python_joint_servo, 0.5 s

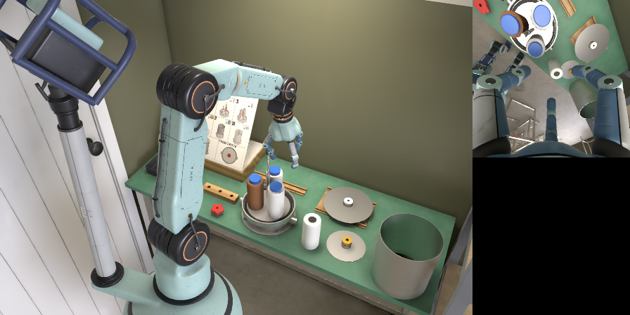R joints 22 4 110 -3 54 63, 384 -176 330, 4 -11 -99, 11 -99 12, 74, tips 0 -45 146, 39 23 147, -39 23 146. Torso joints 279. Base. Camera -605 -400 1203, 70 28 -65, 33 -94 -5
arm.servo_j([0.383, 0.067, 1.923, -0.049, 0.946, 1.104])
arm.gripper.move(0.074)
arm.move_thumb(0.000, -0.045, 0.146)
arm.move_index(0.039, 0.023, 0.147)
arm.move_middle(-0.039, 0.023, 0.146)
torso.move(0.279)
base.move(0.000, 0.000, 0.000)

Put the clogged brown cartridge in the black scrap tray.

arm.servo_j([0.084, 0.114, 2.061, -0.179, 0.778, 1.309])
arm.move_index(0.040, 0.023, 0.146)
arm.move_middle(-0.039, 0.023, 0.147)
